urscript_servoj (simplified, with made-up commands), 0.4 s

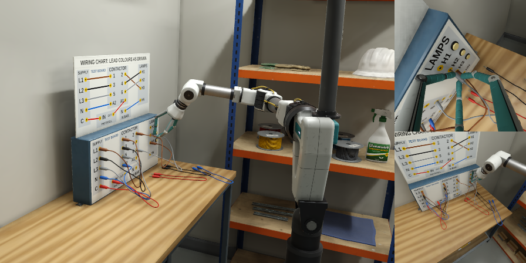R joints 94 79 -85 80 -105 63 16, 649 -601 1035, 55 -21 -81, -80 15 -58, 14, tips 0 -20 200, 10 2 196, -10 2 196. Torso joints 360. Base. Camera 269 1229 1525, 10 -97 -24, -99 -11 5
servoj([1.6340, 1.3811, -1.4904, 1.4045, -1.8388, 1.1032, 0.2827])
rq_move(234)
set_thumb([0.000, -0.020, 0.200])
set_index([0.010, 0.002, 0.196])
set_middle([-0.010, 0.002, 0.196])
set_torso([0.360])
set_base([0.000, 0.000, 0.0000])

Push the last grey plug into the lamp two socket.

servoj([1.6301, 1.3427, -1.4842, 1.3407, -1.8254, 1.0939, 0.2445])
rq_move(255)
set_thumb([0.000, -0.020, 0.199])
set_index([-0.005, 0.001, 0.191])
set_middle([0.005, 0.000, 0.191])
set_base([0.000, 0.000, 0.0003])
